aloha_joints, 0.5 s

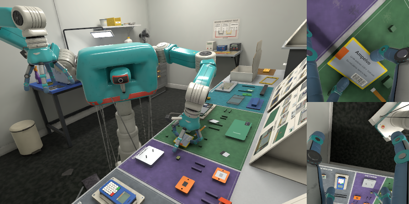R joints 145 80 -122 114 -52 83 137, 370 -296 288, 1 0 -100, 0 100 0, 126, tips 0 -73 123, 72 0 123, 0 72 123, -72 0 123. L joints 81 37 -80 68 -77 81 -100, 526 154 14, -18 -14 -97, -79 -57 23, 50, tips 0 33 115, 91 0 113, 0 -30 111, -91 0 113. Torso joints 423. Base. Camera 1071 -145 447, -88 29 -39, 34 94 -7
[1.406, 0.651, -1.389, 1.181, -1.345, 1.417, -1.753, 0.39, 0.000, 0.033, 0.115, 0.091, 0.000, 0.113, 0.000, -0.030, 0.111, -0.091, 0.000, 0.113, 2.525, 1.402, -2.134, 1.997, -0.908, 1.449, 2.385, 1.00, 0.000, -0.073, 0.123, 0.072, 0.000, 0.123, 0.000, 0.072, 0.123, -0.072, 0.000, 0.123, 0.423, 0.000, 0.000, 0.000]

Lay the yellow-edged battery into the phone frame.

[1.410, 0.835, -1.383, 1.452, -1.358, 1.347, -1.326, 0.27, 0.000, 0.025, 0.109, 0.083, 0.000, 0.118, 0.000, -0.020, 0.108, -0.083, 0.000, 0.118, 2.526, 1.403, -2.133, 1.999, -0.908, 1.450, 2.386, 1.00, 0.000, -0.073, 0.123, 0.072, 0.000, 0.123, 0.000, 0.072, 0.123, -0.072, 0.000, 0.123, 0.423, 0.000, 0.000, 0.000]
